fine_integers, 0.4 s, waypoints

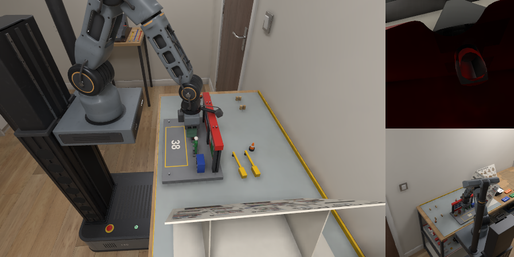R 401 -91 82, 0 0 -100, 4 -100 0, 31. Base. Camera 375 -661 609, 4 74 -67, 100 -5 1
40130,-9129,8170,31377,637,-16,3133,0,0,0

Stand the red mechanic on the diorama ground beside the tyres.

40144,-9126,8066,31387,641,-36,4432,7,1,2
